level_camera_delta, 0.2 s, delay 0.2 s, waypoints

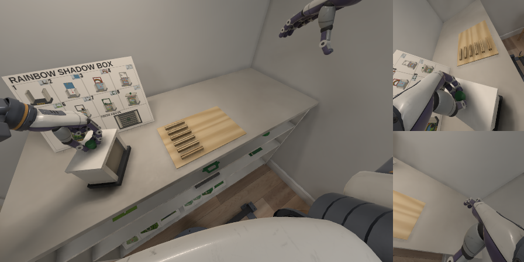R 311 126 452, 0 100 0, -26 0 97, 96, tips 15 -37 106, 21 130 107, 4 130 108, -12 131 104, -31 125 84. L -328 324 236, -1 100 -8, -58 -7 -81, 15, tips 18 -34 125, 23 -67 124, 3 -60 121, -10 -40 66, -21 -39 60. Base. Camera 472, 0 75 67, 100 0 0

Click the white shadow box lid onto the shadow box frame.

R498500502498501501500t500501501i500499500m500500501r500500500l500500500 L500501499499500500486t501473489i498515495m502510495r500500500l501500499 B500501499
